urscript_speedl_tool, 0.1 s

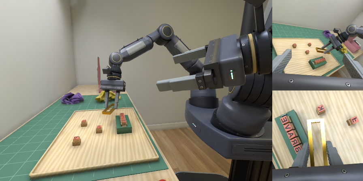R -116 198 594, -7 93 -36, -99 -1 17, 35. L 80 17 298, -78 23 58, 45 -44 78, 110. Camera 285, 0 21 98, 100 0 0

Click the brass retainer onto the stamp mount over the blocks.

speedl(in_tool([0.081, -0.151, 0.059, 0.28, 0.09, -0.77]), a=5) # right
rq_move(193) # right
speedl(in_tool([0.000, 0.000, 0.000, 0.00, 0.00, 0.00]), a=5) # left
rq_move(0) # left
